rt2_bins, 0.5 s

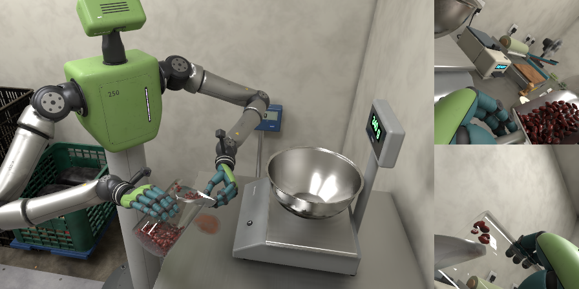R 566 -131 202, 87 22 -43, 44 2 90, 93, tips 21 -12 123, 20 97 125, 4 95 125, -13 95 122, -28 103 103. L 507 31 131, 14 -95 -27, -99 -15 1, 9, tips 15 -33 124, 24 -60 125, 6 -54 126, -10 -43 56, -22 -42 51. Camera 1098 -410 775, -67 53 -53, 62 78 0

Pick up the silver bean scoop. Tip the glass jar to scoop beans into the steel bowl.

0 127 128 128 128 128 128 49 128 128 128 128 128 128 128 128 128 128 128 128 128 128 128 129 125 133 132 130 137 255 128 128 128 128 128 128 128 128 128 128 128 128 128 128 128
